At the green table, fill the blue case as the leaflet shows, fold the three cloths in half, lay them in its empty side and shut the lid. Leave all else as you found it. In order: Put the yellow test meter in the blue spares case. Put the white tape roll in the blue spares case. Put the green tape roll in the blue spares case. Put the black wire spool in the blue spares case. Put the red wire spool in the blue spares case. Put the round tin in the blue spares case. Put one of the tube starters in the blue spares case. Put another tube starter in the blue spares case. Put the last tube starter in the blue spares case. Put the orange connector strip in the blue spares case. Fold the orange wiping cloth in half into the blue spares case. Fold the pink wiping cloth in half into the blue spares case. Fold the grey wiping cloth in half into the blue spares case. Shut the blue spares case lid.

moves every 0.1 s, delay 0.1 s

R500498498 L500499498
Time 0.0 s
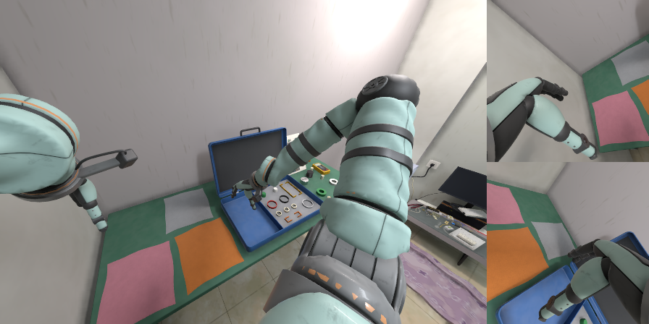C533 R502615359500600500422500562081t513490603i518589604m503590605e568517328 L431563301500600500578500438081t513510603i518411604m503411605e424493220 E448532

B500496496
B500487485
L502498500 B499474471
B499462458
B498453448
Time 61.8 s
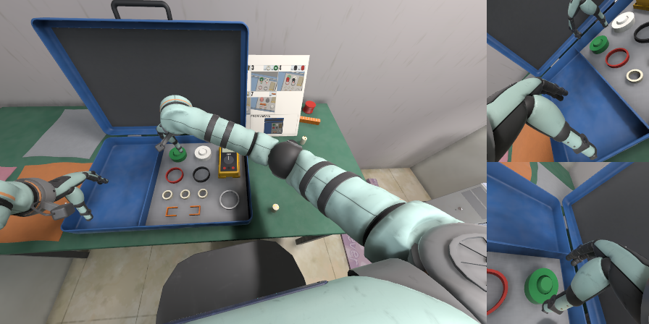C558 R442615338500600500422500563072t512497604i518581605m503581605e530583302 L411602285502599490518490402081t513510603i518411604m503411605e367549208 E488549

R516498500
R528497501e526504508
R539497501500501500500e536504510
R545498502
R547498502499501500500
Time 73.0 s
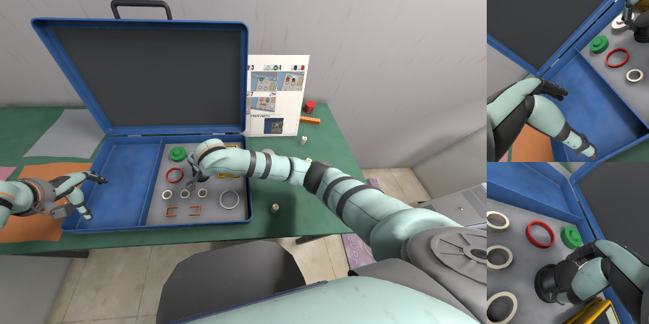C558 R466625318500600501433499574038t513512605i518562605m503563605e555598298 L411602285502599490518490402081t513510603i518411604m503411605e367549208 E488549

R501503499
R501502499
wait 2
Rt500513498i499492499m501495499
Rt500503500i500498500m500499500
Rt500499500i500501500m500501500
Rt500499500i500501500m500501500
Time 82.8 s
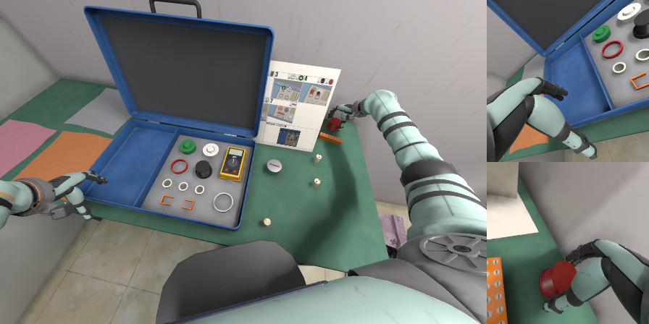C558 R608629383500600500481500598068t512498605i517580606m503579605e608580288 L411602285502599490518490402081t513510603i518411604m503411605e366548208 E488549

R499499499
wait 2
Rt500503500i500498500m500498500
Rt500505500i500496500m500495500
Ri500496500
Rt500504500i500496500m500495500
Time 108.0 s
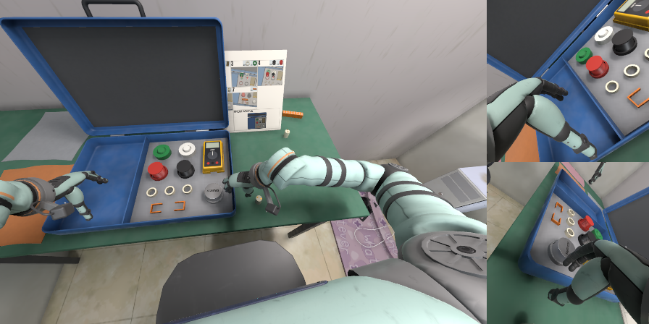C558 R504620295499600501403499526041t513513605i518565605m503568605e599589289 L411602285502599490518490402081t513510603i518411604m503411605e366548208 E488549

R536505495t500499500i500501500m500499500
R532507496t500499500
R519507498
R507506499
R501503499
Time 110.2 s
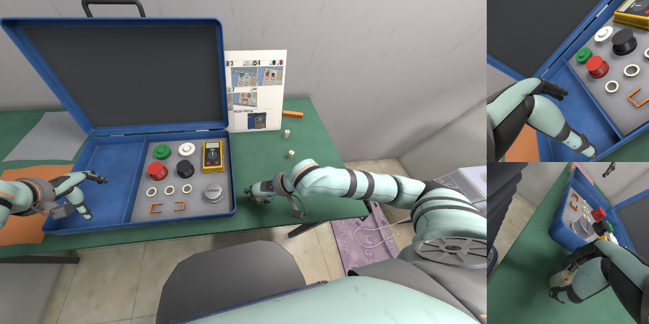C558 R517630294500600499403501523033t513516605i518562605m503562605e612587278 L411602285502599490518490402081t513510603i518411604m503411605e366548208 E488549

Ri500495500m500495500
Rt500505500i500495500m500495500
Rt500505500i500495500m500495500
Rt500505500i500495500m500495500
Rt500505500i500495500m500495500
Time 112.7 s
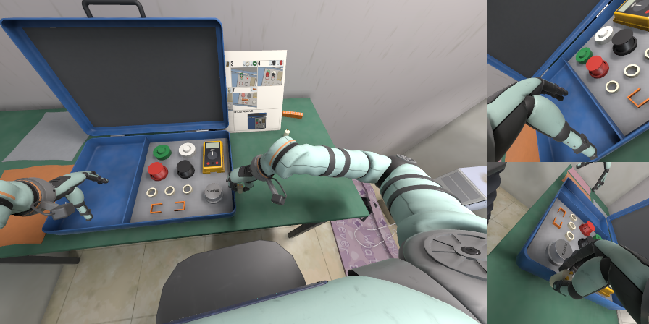C558 R496616298500600500402500517015t513525604i518552606m503552605e589587298 L411602285502599490518490402081t513510603i518411604m503411605e366548208 E488549

R455497501501493501500t501510498i499494498m500496499
R455498500500493500500t501511497i499493498
R455498501500493500500m500496498
R455498501500493501500e454502505
R455498501500493501500
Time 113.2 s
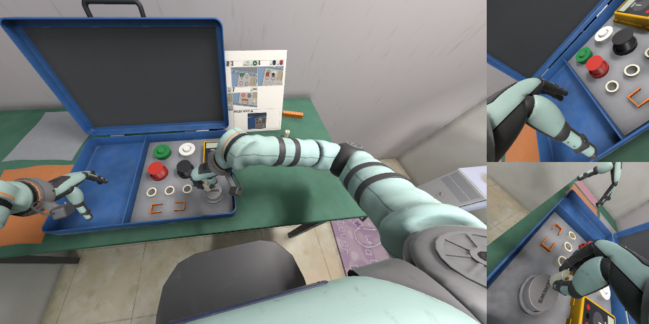C558 R471615299501600500400501504014t513525605i518552606m503552605e562587306 L411602285502599490518490402081t513510603i518411604m503411605e367548208 E488549

R455498501501493501500
R455498501501493501500
R455499500500494501500
R455500500500495502500
R459503499501496502500
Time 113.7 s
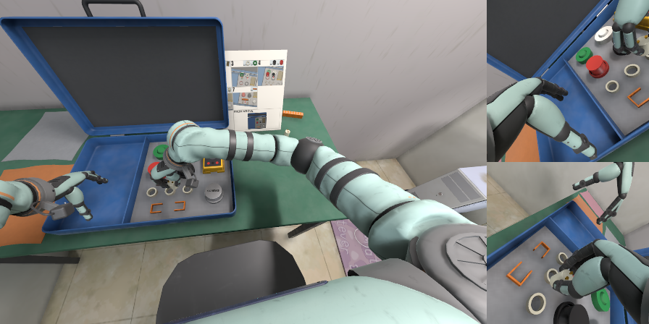C558 R445615300501600500400501490014t513525605i518552606m503552605e537583305 L411602284502599490518490402081t513510603i518411604m503411605e367548208 E488549

R464506498501498501500
R472510498
R482513498
R492511499
R499507500
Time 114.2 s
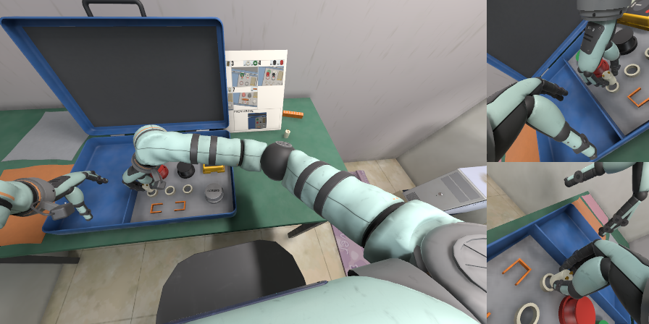C558 R429620299501600500401501487014t513525605i518552606m503552605e524582299 L411602284502599490518490402081t513510603i518411604m503411605e367548209 E488549

R501503500t500507498i500495498m501497499
hold
hold
hold
R501500500
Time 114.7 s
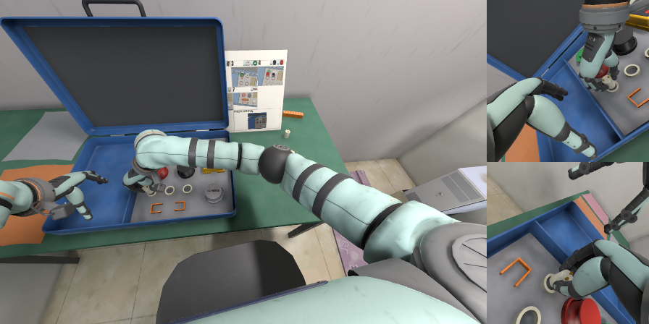C558 R429622299500600500401500488015t513525605i518551605m504552605e524583299 L411602285502600490518490402081t513510603i518411604m503411605e367548208 E488549

R501502500
R502503500
R502503500
R501503499
R501504499
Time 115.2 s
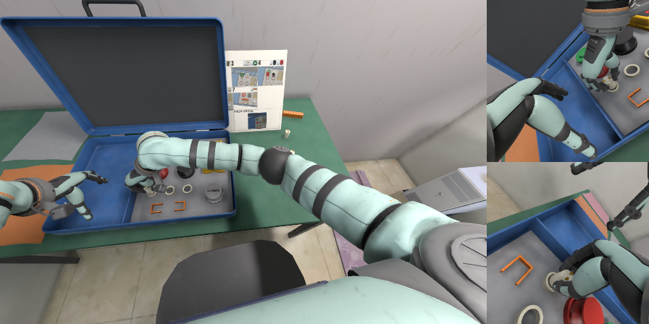C558 R429624299500600500401500488015t513525605i518551605m504552605e524584298 L411602284502599490518490402081t513510603i518411604m503411605e367548208 E488549

R501504499
R501503499e499497501
R501503499e499495503
R501502500e499497502
Re499499500
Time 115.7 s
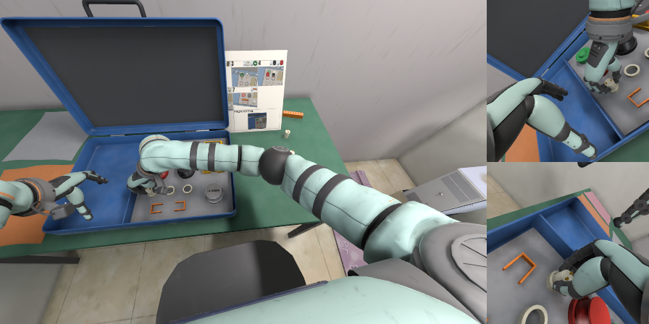C558 R428627299500600500401500488015t513525605i518551605m504552605e524583299 L411602285502599490518490402081t513510603i518411604m503411605e367548208 E488549

hold
Rt501508498
Rt501507498i499496499m500498499
Rt500503500i500498500m500499500
Rt500499500i500501500m500501500
Rt500499500
Rt500498500i500502500m500502500
Rt500498500i500502500m500502500
Rt500496500i500504500m500504500
Rt500492500i500510500m500509500
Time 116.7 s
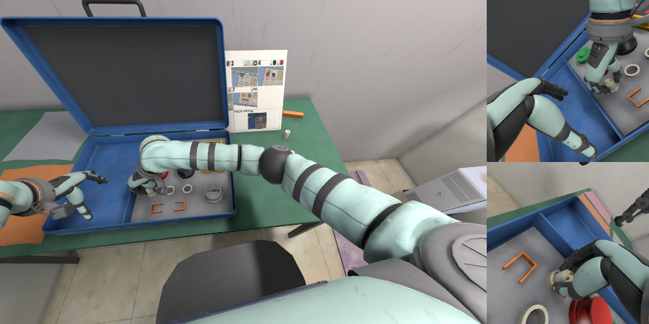C558 R428627299500600500401500488021t513521605i518555605m503555605e524583298 L411602285502599490518490402081t513510603i518411604m503411605e367548208 E488549

hold
hold
Rt500498500
hold
hold
R502496499
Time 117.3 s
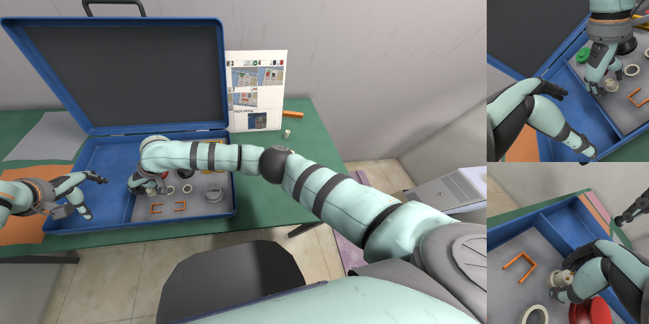C558 R428627299500600500401500488036t513515605i518564605m503563605e524583298 L411602285502599490518490402081t513510603i518411604m503411605e367548208 E488549

R502492499
R501486499
R501480499
R501481499
R501486499
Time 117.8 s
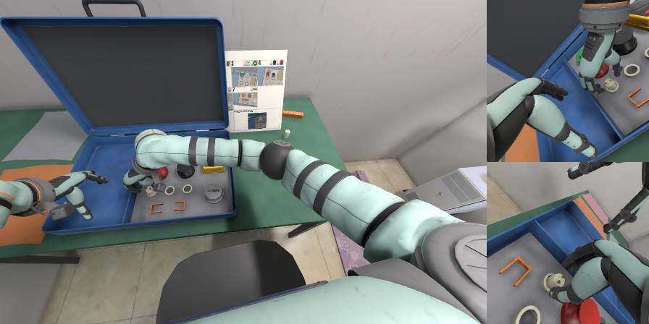C558 R429620299500600500401500488036t513515605i518564605m503563605e524580300 L411602285502600490518490402081t513510603i518411604m503411605e367548208 E488549

R501491500
hold
hold
R508498501m500501500
R517496503500501500500t500498500i500502500m500502500
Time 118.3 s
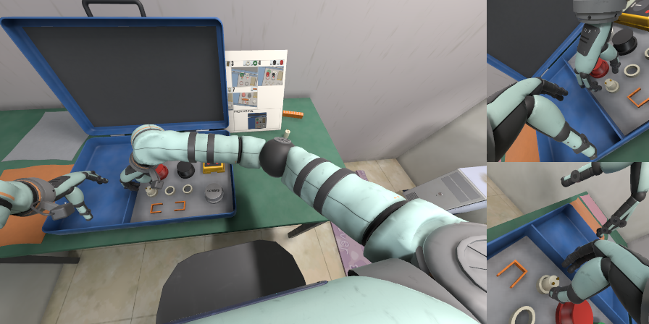C558 R430618300500600500401500488036t513515605i518564605m503564605e526580302 L411602285502599490518490402081t513510603i518411604m503411605e367548208 E488549

R530494506500502500500m500502500
R541494510500503501500
R546495512499503500500
R548495514499502500500
R548497516500502500500
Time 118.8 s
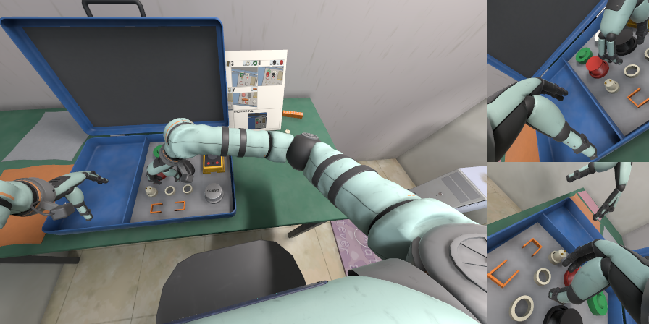C558 R451616306499600500400499493040t513513605i518565605m503565605e547582308 L411602284502600490518490402081t513510603i518411604m503411605e367548208 E488549

R548498517
R549499517499501499500
R548499517499501499500
R548499517500501499500
R548499517500502500500
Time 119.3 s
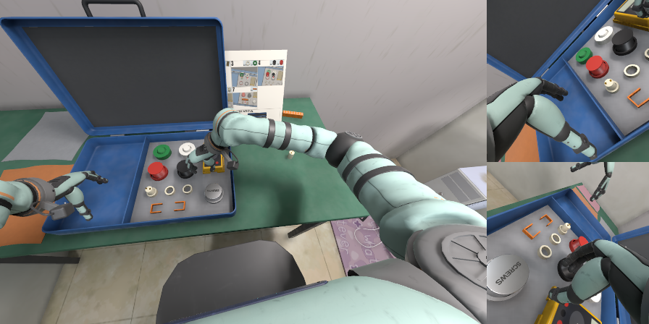C558 R477616315500600500400500495040t513513605i518565605m503565605e572581308 L411602284502600490518490402081t513510603i518411604m503411605e366548208 E488549

R548499518e541497490
R548499518500501499500e539496488
R548499517500501499500
R548498517499501500500
R548499518499502500500
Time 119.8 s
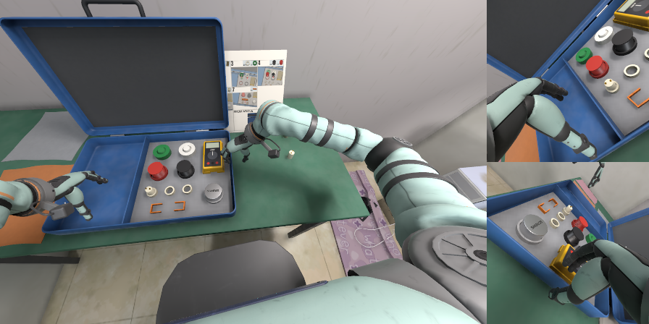C558 R503616325499600500400499498040t513513605i518565605m503565605e594577301 L411602285502600490518490402081t513510603i518411604m503411605e366548208 E488549

R547499518500502499500
R547499517
R547499517500501500500
R547500517500502500500
R546500516
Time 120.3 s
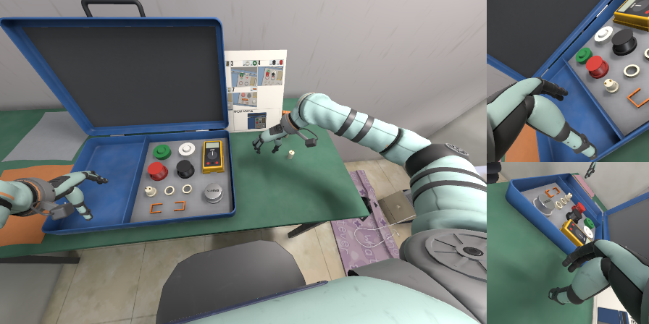C558 R530616335499600500400499501040t513513605i518565605m503565605e609572291 L411602285502599490518490402081t513510603i518411604m503411605e366548208 E488549

R545503513500501499500
R543507511
R536511507
R526513504
R514512501
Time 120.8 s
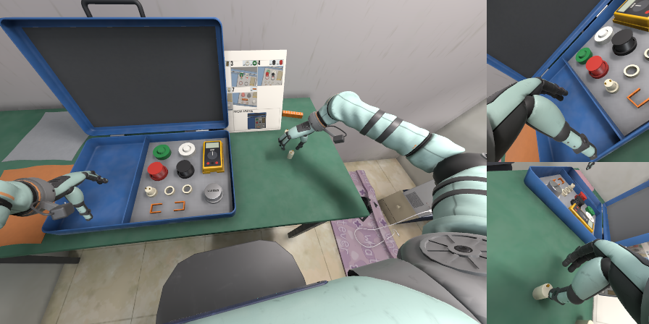C558 R551621341499600500400499502040t513513605i518565605m503565605e616570284 L411602285502600490518490402081t513510603i518411604m503411605e366548208 E488549

R504509499
R500504499
hold
hold
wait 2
R500501499
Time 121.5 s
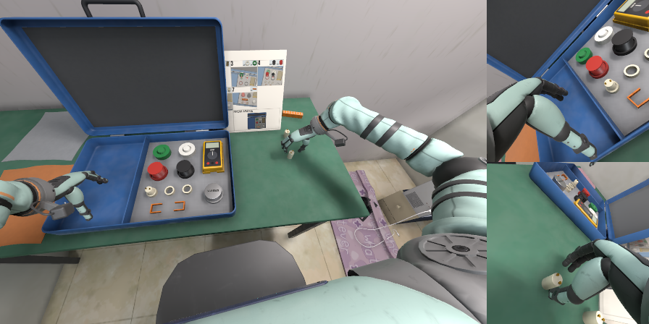C558 R552624341500600500400500502040t513513605i518565605m503565605e616571284 L411602285502599490518490402081t513510603i518411604m503411605e366548208 E488549

R500504499500501500500
R500508499
R500510498
R500509498
R500505499
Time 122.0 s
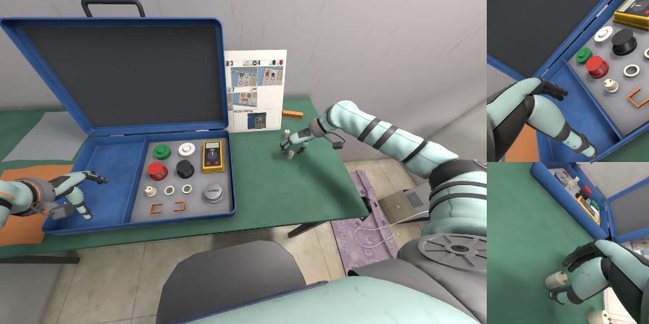C558 R552628340500600500400500503040t513513605i518565605m503565605e615574283 L411602285502599490518490402081t513510603i518411604m503411605e366548208 E488549

R500502499
hold
hold
R500498499
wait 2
Rt500506500i500495500m500495500
hold
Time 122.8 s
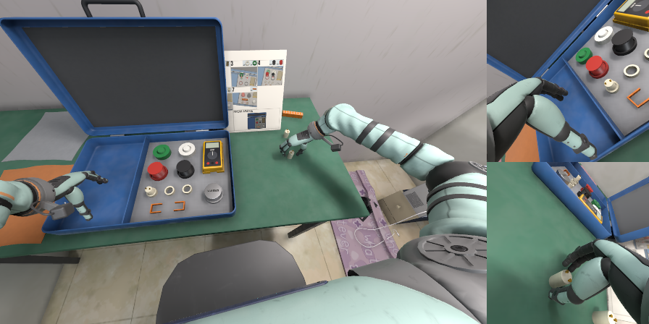C558 R552630340500600500400500503040t513513605i518565605m503565605e615574283 L411602285502599490518490402081t513510603i518411604m503411605e366548208 E488549

Rt500506500i500495500m500495500
Rt500505500i500495500m500495500
Rt500505500i500495500m500495500
Rt500505500i500495500m500495500
Rt500505500i500494500m500495500
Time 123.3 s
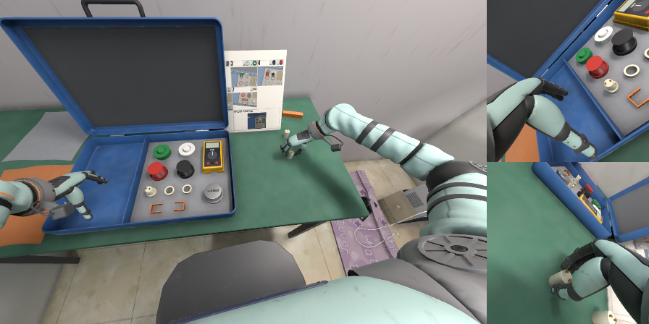C558 R552630340500600500400500503023t513521605i518557605m503557605e615574283 L411602285502599490518490402081t513510603i518411604m503411605e366548208 E488549

Rt500505500i500495500m500495500
Rt500506500i500494500m500495500
Rt500501500i499499500
Rt500506498i499497499m500499499
Rt501510497i499494498m500498499
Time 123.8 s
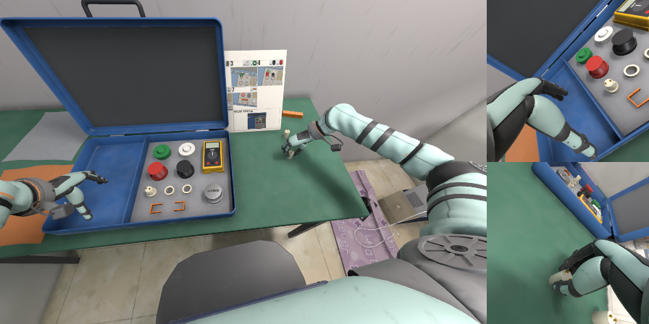C558 R552630340500600500400500503016t513524606i518553606m503552606e615574283 L411602285502599490518490402081t513510603i518411604m503411605e366548208 E488549

Rt501514496i500492497m500497498
Rt501512496
Rt501512496i500492497m500495498
hold
hold
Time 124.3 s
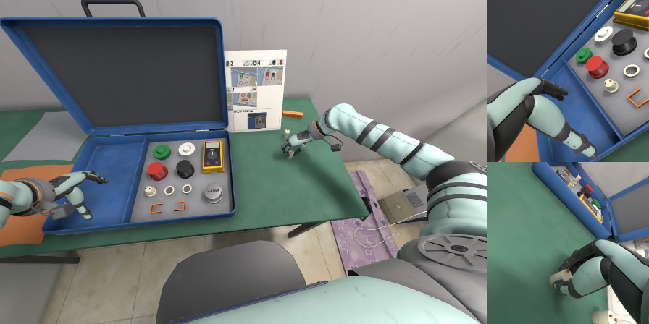C558 R552630340500600500400500503014t513526604i518552605m503553605e615574283 L411602285502599490518490402081t513510603i518411604m503411605e366548208 E488549

R500494499
R499489499
R497482498501501500500
R492478496501502500500
R483478493500504500500
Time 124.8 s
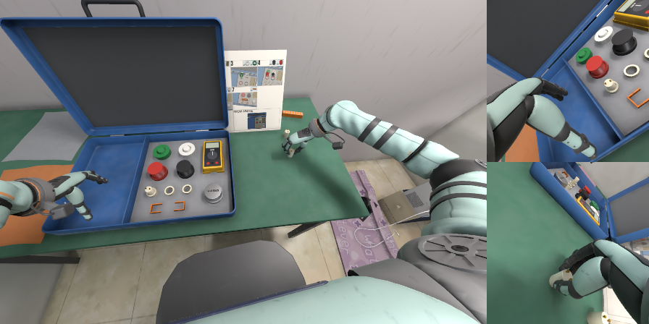C558 R550624340500600501400500504014t513526604i518552605m503552605e616571283 L411602285502599490518490402081t513510603i518411604m503411605e366548208 E488549

R474481490500506501500
R465485487500508501500
R459489485499509500500
R456490484500510500500
R456490484500510501500
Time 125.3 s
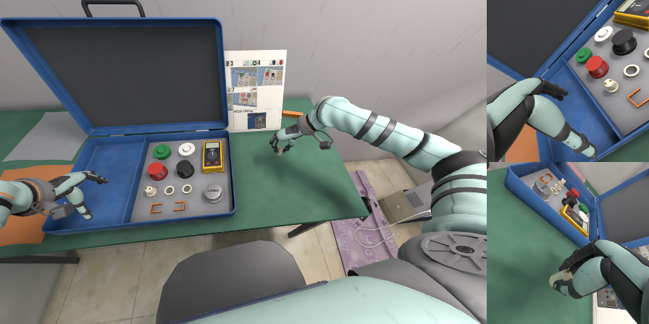C558 R532616334501600500402500518014t513526604i518552605m503552605e613570289 L411602285502599490518490402081t513510603i518411604m503411605e366548208 E488549

R457492483500510501500e479512516
R457494482500510500500
R457496482500510501500
R457498481500510501500
R457499480500509500500
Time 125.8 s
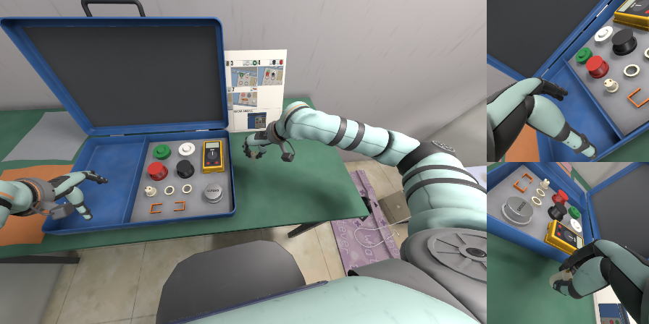C558 R508614325500600500407500536014t513526604i518552605m503552605e598576298 L411602284502599490518490402081t513510603i518411604m503411605e366548208 E488549

R457499480500509500500
R458499480500510501500e457517512
R458499480500510501500e454516509
R457498480500510501500e451512508
R458498481500510501500
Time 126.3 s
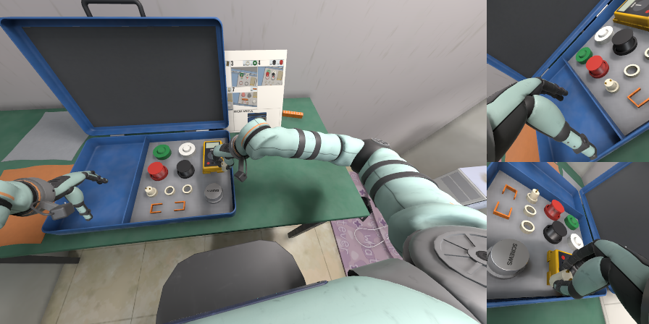C558 R483614314500600500415500553014t513526604i518552605m503552605e573584306 L411602285502599490518490402081t513510603i518411604m503411605e366548208 E488549

R458499481500509500500
R458499481500509500500
R458499482500509501500
R458500483500507501500
R460503486500505501500
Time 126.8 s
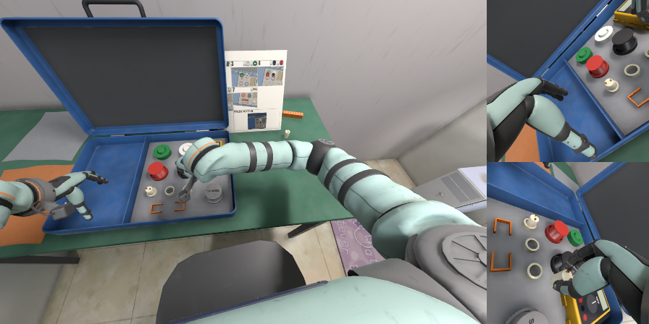C558 R459615305500600500426500567014t513526604i518552605m503552605e545586305 L411602285502599490518490402081t513510603i518411604m503411605e367548208 E488549

R463506490501504501500
R471509494
R480512497
R491511499
R499508500
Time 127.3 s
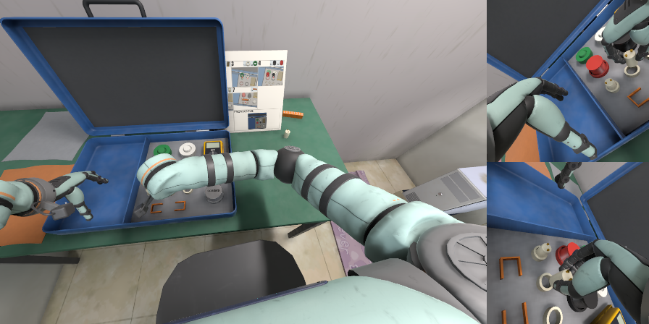C558 R442620301500600501429500570014t513526604i518552605m503552605e532587300 L411602285502599490518490402081t513510603i518411604m503411605e367548209 E488549

hold
R502500500
hold
hold
hold
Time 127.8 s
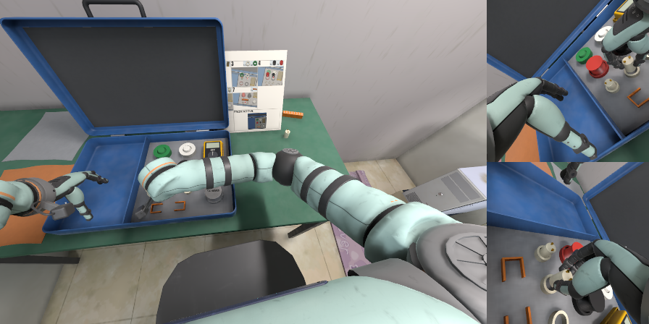C558 R442622301500600501429499570014t513526604i518552605m503552605e532588300 L411602285502599490518490402081t513510603i518411604m503411605e367548209 E488549

R501500499
R502501499
R502503499t500512497i499492498m501495498
R501504499
R501504499
R501504500
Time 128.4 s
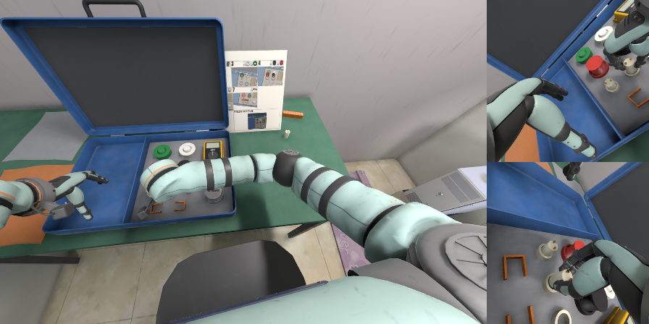C558 R442624301500600501429499570014t512525605i518552605m504552605e532589299 L411602285502599490518490402081t513510603i518411604m503411605e367548209 E488549

R501504500
R501503499
R502503499
R502502499
R501500499
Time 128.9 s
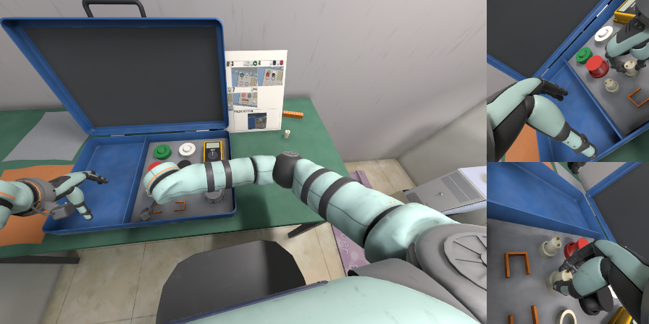C558 R443627301500600501429499570014t512525605i518551605m504552605e533590299 L411602285502599490518490402081t513510603i518411604m503411605e367548209 E488549

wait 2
Rt501506499i499496499m500498499
Rt500501500i500499500m500499500
Rt500499500i500501500m500501500
Rt500499500i500502500m500502500
Rt500498500i500503500m500503500
Rt500498500i500503500m500503500
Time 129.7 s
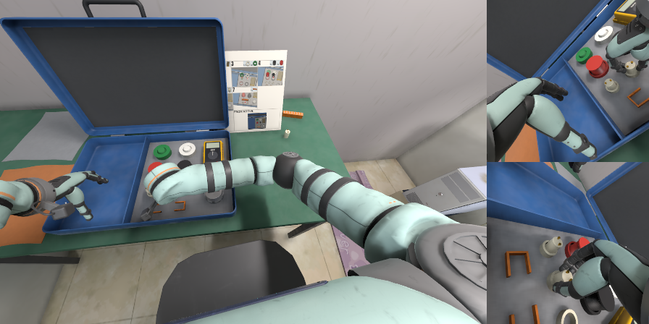C558 R442627301500600501429499570019t512523605i518554606m504555605e533590299 L411602285502599490518490402081t513510603i518411604m503411605e367548209 E488549

Rt500493500i500509500m500508500
Rt501492500i500509500m500508500
hold
hold
hold
hold
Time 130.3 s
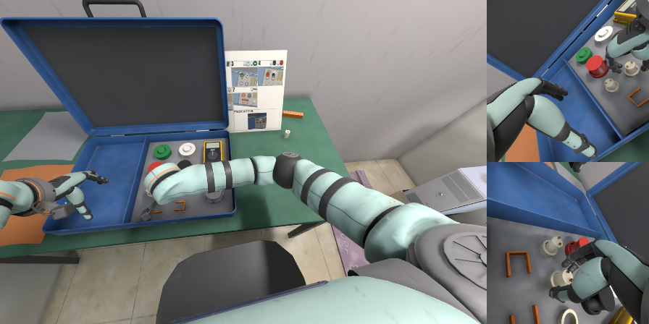C558 R442627301500600501429499570036t513515605i518564606m504563605e533590299 L411602285502599490518490402081t513510603i518411604m503411605e367548209 E488549

R501499499
hold
R501494499
R501486500
R501481500
R501479499
R501483499
